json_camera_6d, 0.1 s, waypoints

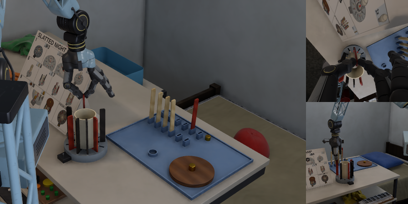R -253 -34 1715, 4 86 51, 97 -15 17, 0, tips 0 -13 175, 30 97 176, 0 10 178, -30 99 175. Base. Camera 1053, 5 -86 -51
{"arm": {"position": [-0.253, -0.034, 1.715], "rotation": [-0.222, -0.492, 0.842, 0.974, -0.152, 0.168], "gripper": 0.000, "thumb": [0.000, -0.013, 0.175], "index": [0.030, 0.097, 0.176], "middle": [0.000, 0.010, 0.178], "ring": [-0.030, 0.099, 0.175]}, "base": [0.000, 0.000, 0.000]}

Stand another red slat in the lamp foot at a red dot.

{"arm": {"position": [-0.254, -0.030, 1.714], "rotation": [-0.205, -0.501, 0.841, 0.978, -0.136, 0.157], "gripper": 0.000, "thumb": [0.000, -0.002, 0.170], "index": [0.030, 0.097, 0.176], "middle": [0.000, -0.011, 0.168], "ring": [-0.030, 0.098, 0.175]}, "base": [0.001, 0.000, 0.000]}
